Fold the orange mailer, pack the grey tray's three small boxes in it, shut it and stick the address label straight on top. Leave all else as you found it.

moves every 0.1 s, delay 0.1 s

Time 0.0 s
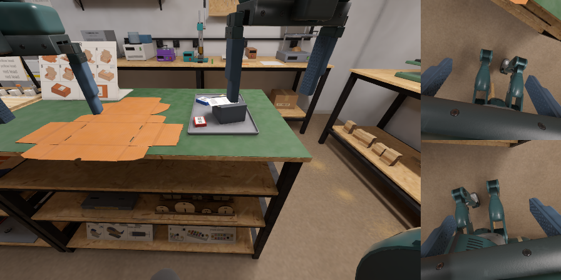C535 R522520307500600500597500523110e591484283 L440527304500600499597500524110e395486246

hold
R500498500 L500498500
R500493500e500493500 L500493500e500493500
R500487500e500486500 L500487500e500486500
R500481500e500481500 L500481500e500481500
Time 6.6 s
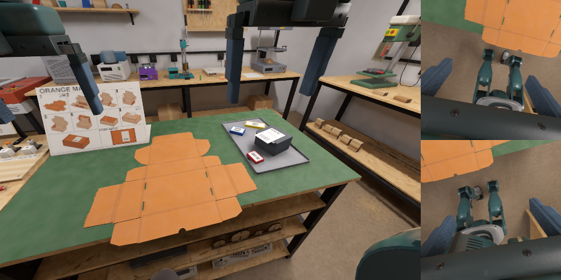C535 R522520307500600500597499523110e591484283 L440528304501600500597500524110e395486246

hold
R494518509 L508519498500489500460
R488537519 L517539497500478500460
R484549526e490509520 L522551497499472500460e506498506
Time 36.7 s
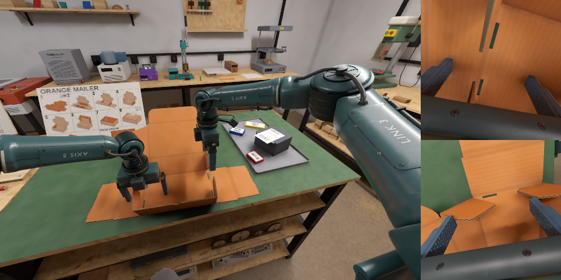C535 R500596354503600491521490403108e560523322 L446617332500600500598500521109e397534283

R506516476492500498500
R505517484
R503517492492499497500
hold
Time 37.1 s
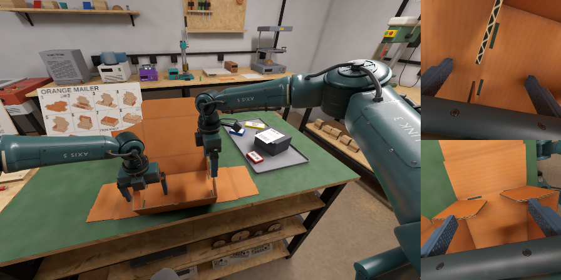C535 R500596349503599489521489403106e563522322 L446617332500600500598500521109e397534283

hold
R503517498
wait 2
R502517496504503500504
R501517495513505502497e512489495
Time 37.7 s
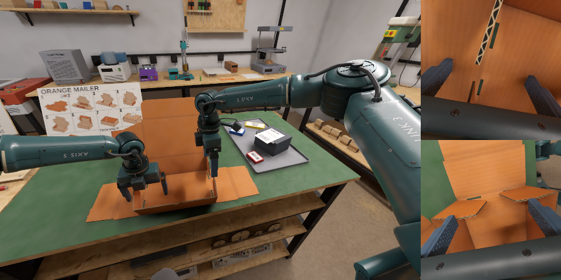C535 R500596348502600494520494402110e564521321 L446617332500600500598500521109e398534283

R501516494509504501500
R499514496500501500480
R498516496497500499500
R498516497497501499481
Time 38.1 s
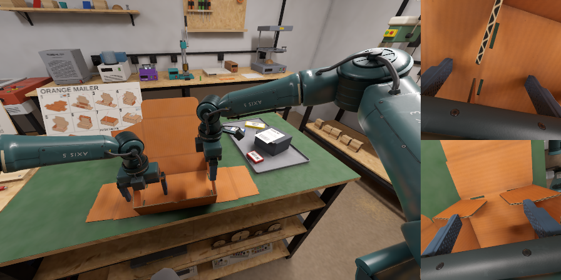C535 R500597347500600504517504401087e566518320 L446617332500600500598500521109e397534283

R498518496
R498518497496501499481
R498520496495501499500
R498520497495501499500
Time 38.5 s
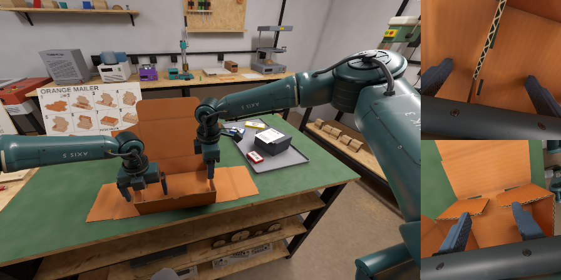C535 R499599346500600503514503401057e565519320 L446617332500600500598500521109e397534283

R499519498
hold
hold
hold
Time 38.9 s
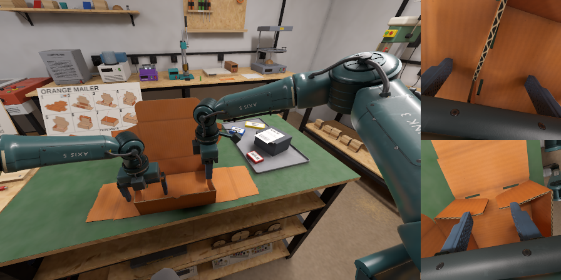C535 R498599346500600502514502401057e564519321 L446617332500600500598500521109e398534283

R502519498495499499497
R502520497494499498500
hold
hold
hold
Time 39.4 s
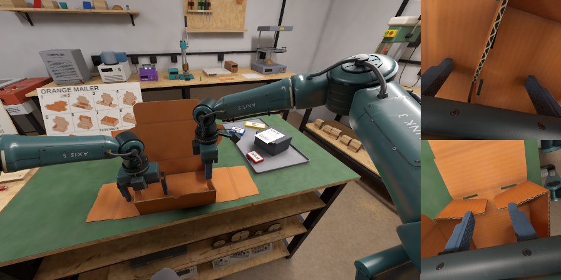C535 R498599345501600499514499401051e564520321 L446617332500600500598500521109e398534283

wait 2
L498495499
L498473499e496481494
R503518499 L497447502e495468490
L493439501500500500460
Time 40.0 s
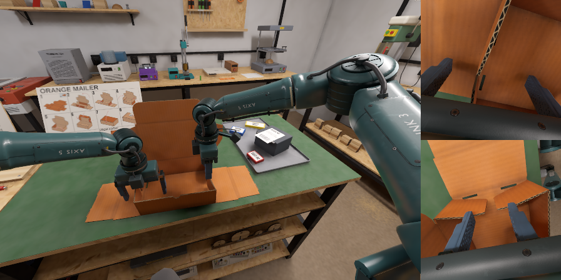C535 R498599344501600498514498401051e564520320 L446609331500600499598500522110e397527280

L472454497500501500460
R504518499498500499500 L449475494500502500460
L435494492499503500460
L434507492499503500460
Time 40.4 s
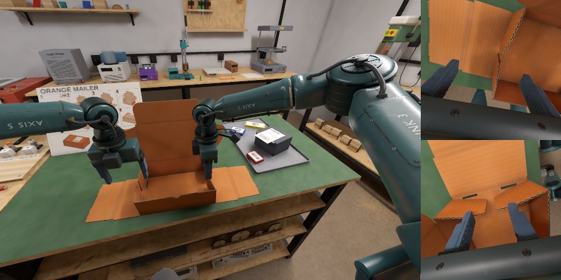C535 R498600345500600498514498401051e564520321 L434592329500600500598500521088e389522272

L440525493499501501460e477512474
L448538493499500503460
L458540494499500503460
L469533496499500502460
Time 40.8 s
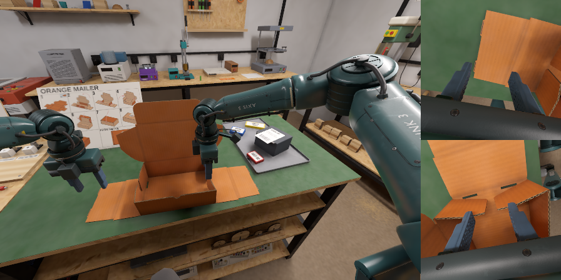C535 R498600345500600498514498401051e564520321 L406603325499600499598502518047e377529260

L483520498500500501460
L494507500500500501466
L500501502
hold
